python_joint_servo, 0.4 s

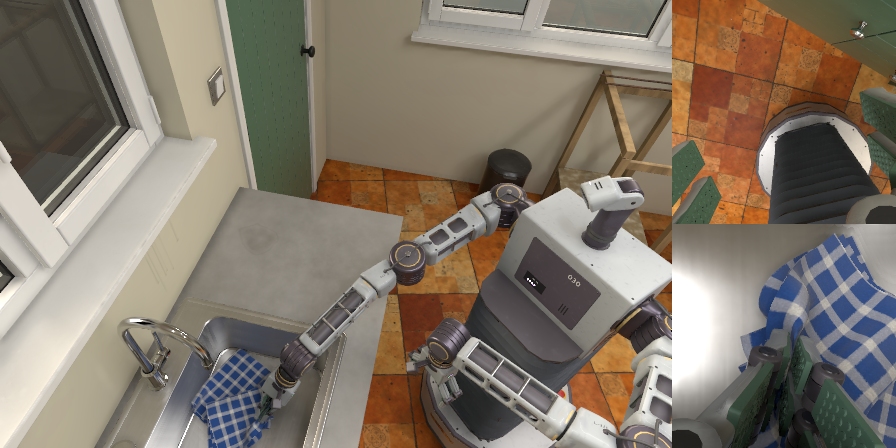R joints 80 8 -95 20 85 -46 -14, 906 -207 776, 54 3 -84, 44 -86 25, 5. L joints 101 26 -95 101 -81 88 -105, 507 6 936, 0 0 -100, 0 -100 0, 112. Torso joints 244. Camera 974 276 2090, -35 -56 -75, -85 52 1
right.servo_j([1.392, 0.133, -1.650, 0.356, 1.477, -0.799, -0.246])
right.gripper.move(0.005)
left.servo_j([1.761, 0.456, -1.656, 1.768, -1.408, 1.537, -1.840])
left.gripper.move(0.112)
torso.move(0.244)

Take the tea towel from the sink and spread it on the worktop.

right.servo_j([1.426, 0.220, -1.674, 0.522, 1.438, -0.829, -0.137])
right.gripper.move(0.000)
left.servo_j([1.759, 0.470, -1.647, 1.777, -1.406, 1.522, -1.816])
